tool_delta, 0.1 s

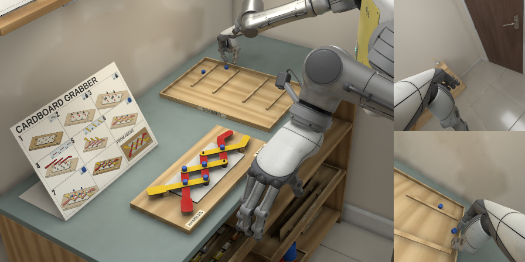R 80 1111 2012, 7 100 -6, -73 9 68, 12, tips 15 31 134, 16 71 135, 6 47 80, -11 43 71. L 94 679 743, 0 100 0, 72 0 70, 104, tips 9 10 133, 25 -112 135, 6 -113 135, -11 -113 131. Base. Camera 1159, -2 58 82, 100 4 0

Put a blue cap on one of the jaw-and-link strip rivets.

R495513500491500500501t500500501i500500500m500500500r500500500 L500500500 B500500500
